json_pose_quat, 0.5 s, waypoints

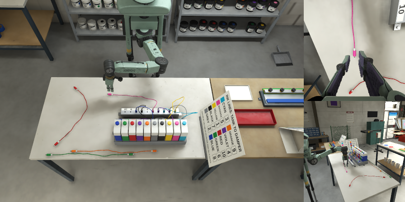R 648 -251 100, -1 -9 -100, 99 -14 0, 24. Base. Camera 1550 -20 1434, -51 4 -86, 3 100 3
{"arm": {"position": [0.648, -0.251, 0.100], "rotation": [0.028, 0.755, 0.654, -0.033], "gripper": 0.024}, "base": [0.000, 0.000, 0.000]}

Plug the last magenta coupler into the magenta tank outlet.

{"arm": {"position": [0.649, -0.252, 0.020], "rotation": [0.028, 0.751, 0.659, -0.033]}}
